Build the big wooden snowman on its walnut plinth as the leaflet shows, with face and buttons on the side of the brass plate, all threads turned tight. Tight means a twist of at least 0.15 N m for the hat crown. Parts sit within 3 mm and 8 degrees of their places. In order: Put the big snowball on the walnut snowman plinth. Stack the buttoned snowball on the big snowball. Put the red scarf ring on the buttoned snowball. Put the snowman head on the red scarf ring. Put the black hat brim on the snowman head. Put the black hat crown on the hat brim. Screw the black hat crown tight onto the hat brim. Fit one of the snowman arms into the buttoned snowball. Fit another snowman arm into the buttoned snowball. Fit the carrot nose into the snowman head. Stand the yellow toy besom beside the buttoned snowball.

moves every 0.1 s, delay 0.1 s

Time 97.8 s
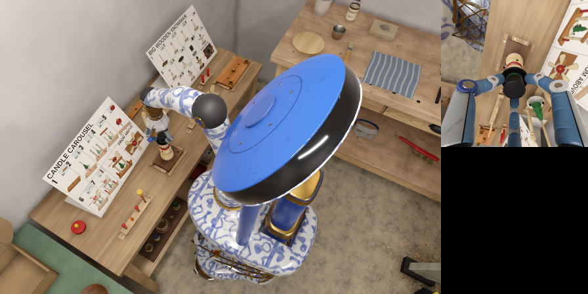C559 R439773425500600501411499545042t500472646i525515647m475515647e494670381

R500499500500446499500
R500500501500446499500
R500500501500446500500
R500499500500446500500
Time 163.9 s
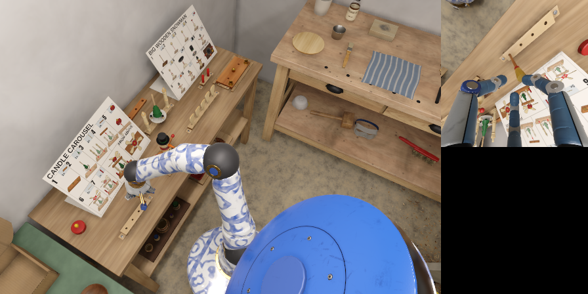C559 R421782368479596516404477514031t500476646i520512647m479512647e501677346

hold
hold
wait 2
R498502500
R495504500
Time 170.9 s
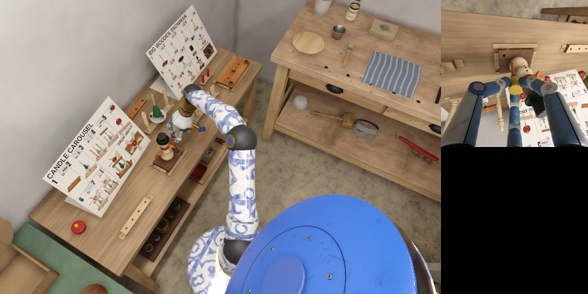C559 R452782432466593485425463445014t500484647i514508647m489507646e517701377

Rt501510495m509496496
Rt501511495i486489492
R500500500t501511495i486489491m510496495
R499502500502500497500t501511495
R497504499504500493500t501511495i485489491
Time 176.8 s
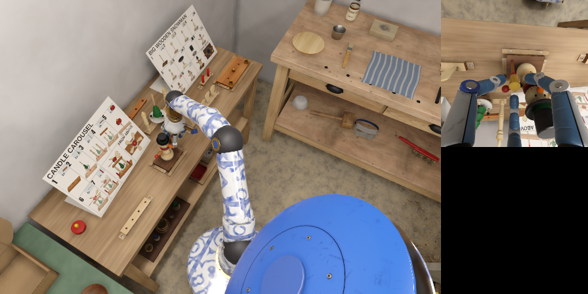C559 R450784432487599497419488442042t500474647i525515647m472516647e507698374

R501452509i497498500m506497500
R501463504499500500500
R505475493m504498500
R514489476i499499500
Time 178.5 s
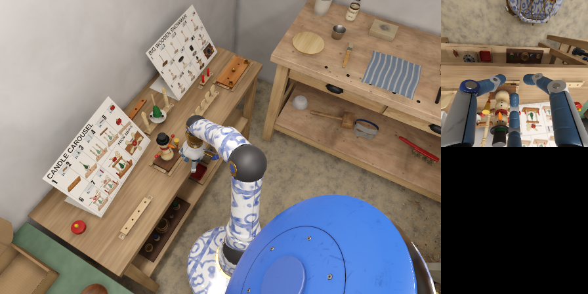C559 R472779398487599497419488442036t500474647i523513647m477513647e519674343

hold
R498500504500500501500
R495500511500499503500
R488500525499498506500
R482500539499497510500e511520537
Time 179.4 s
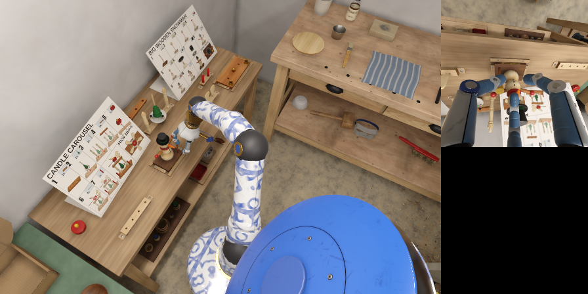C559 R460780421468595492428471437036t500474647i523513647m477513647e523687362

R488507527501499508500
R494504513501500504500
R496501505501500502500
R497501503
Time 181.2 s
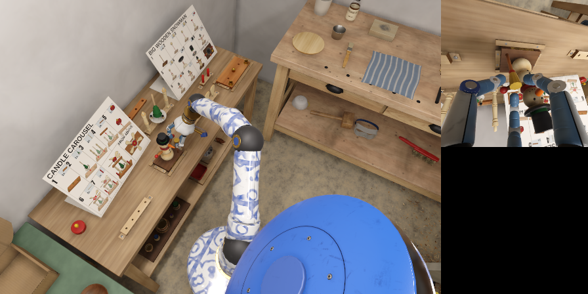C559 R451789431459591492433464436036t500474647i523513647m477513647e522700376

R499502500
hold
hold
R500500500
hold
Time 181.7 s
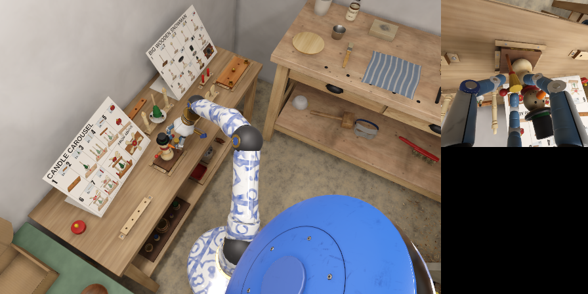C559 R451790431459591492433464436036t500474647i523513647m477513647e521700376

Rt500503500i497499500m503499500
Rt500505500i496497500m505497500
Rt500505500i496497500m505497500
Rt500501499i498499499m502499499
Rt500504499i495497498m505497498
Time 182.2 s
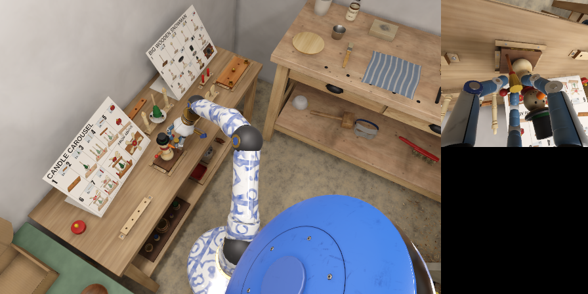C559 R451790431459591492433464436026t500479647i519511647m482510647e521700376

Rt500502500i498499500m501499500
Rt500502499i497499499m503498499
Rt500502499i498499499m503498499
Ri497498499m504498499
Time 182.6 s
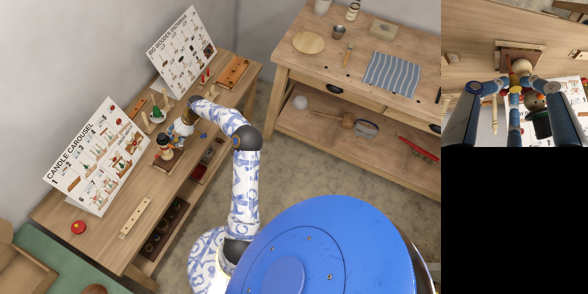C559 R451790431459591492433464436021t500481646i516509646m484509646e521700376

R499499501
R498499501
R497500501
R498500501
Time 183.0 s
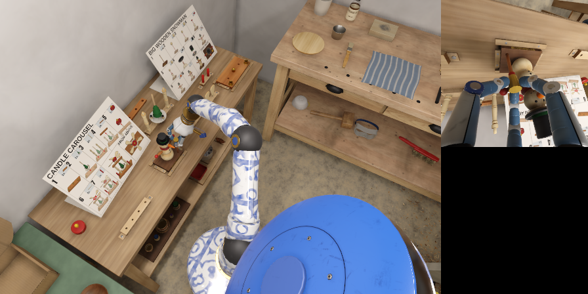C559 R450790432459591492433464436019t500482646i516509646m486508646e521701376

R499500501
R499499501
hold
hold
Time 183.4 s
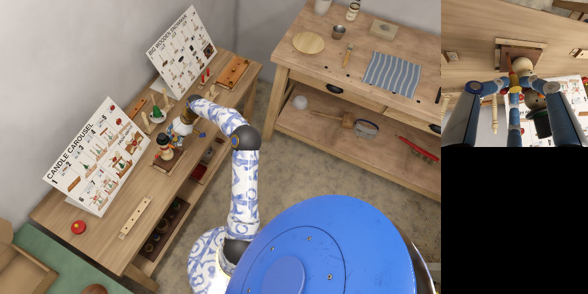C559 R449790432459591492433464436019t500482646i516509646m486508646e520701377

hold
hold
hold
R500500499
R500501498
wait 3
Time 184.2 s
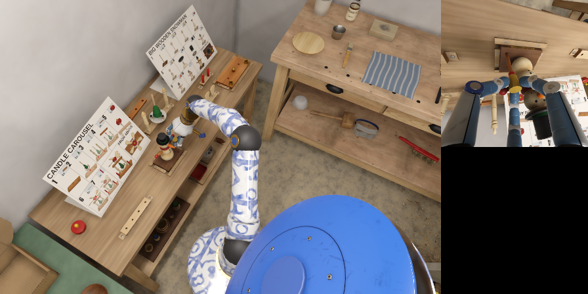C559 R449790432459591492433464436019t500482646i516509646m486508646e520701376

Rt500501500i499500500m501499500
Rt500499500i499500500m500500501
Ri501500500m499500500
Rt500498500i502501500m499501500
Rt500498500i503501500m498501499
Rt500497500i503502500m497502500
Rt500496500i504502500m494504500
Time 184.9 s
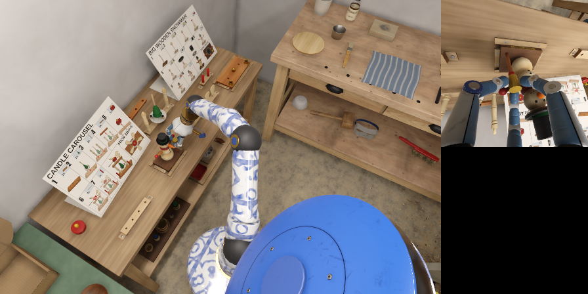C559 R449790432459591492433464436023t500479646i517510646m484509646e520701376

Ri503502500
Rt500498501
Rt500499501
hold
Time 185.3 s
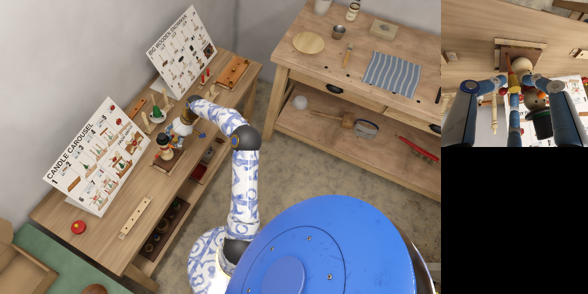C559 R449790432459591492433464436033t500475646i521512646m478512646e520701376

hold
R501498500i501501501
R502496500
R503492500
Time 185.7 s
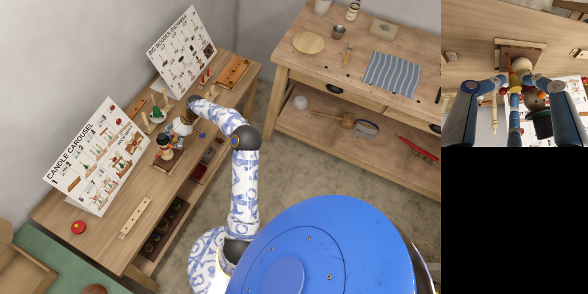C559 R450790432459591492433464436034t500475647i521512646m478513647e521701376

R505488501
R506485501
R507484500
R509484494
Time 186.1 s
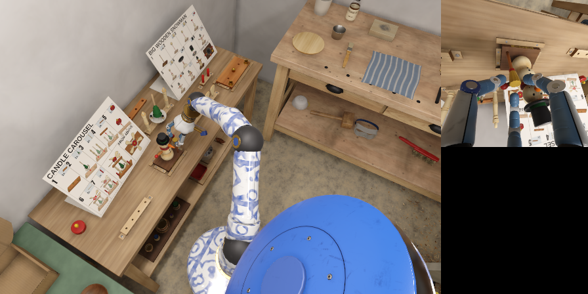C559 R452784432459591493433464435035t500475647i522513647m478513647e522698374

R513483487
R517482478
R520482472
R520483470
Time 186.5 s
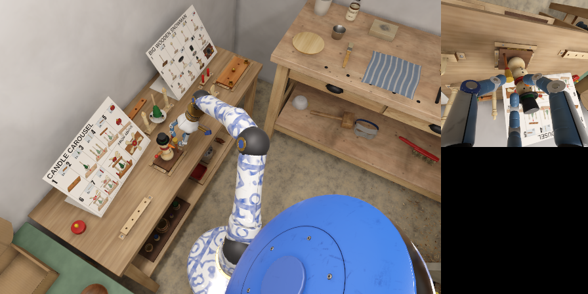C559 R458777425459591493432464436035t500475647i522513647m478513647e527689365

R519485472
R513490481499499500500
R507494489
hold
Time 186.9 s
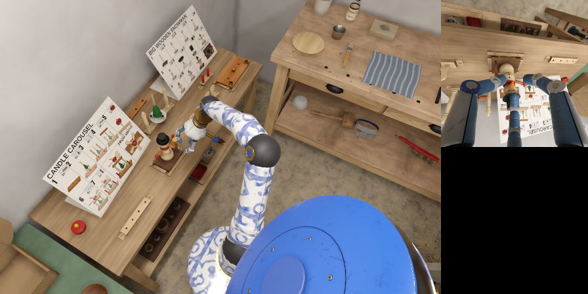C559 R465772416459591493433465435035t500475647i522513647m478513647e530683356

hold
R500500500
hold
hold
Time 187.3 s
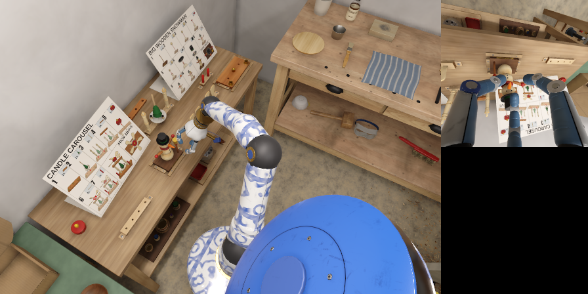C559 R466771415459591492433464435035t500475647i522513647m478513647e531682355

hold
hold
hold
hold
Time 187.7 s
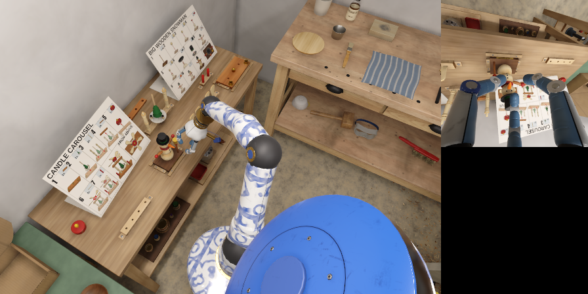C559 R466771415459591492433464435035t500475647i522513647m478513647e531682355

hold
hold
hold
hold
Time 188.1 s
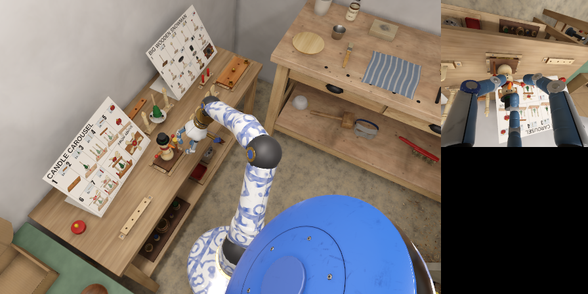C559 R466771415459591492433464435035t500475647i522513647m478513647e531682355

done
